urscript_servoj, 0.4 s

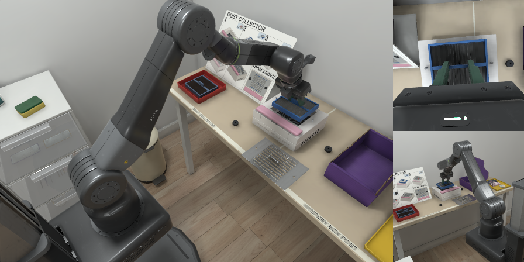R joints 6 54 60 -1 40 -1, 775 -145 129, 43 -6 -90, -9 -100 2, 39. Torso joints 425. Camera 25 -478 765, 43 55 -72, 73 -68 -7
servoj([0.1078, 0.9372, 1.0464, -0.0153, 0.7061, -0.0155])
rq_move(165)
set_torso([0.425])

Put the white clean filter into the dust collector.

servoj([0.1010, 0.9473, 1.0839, -0.0488, 0.6342, 0.0103])
rq_move(187)
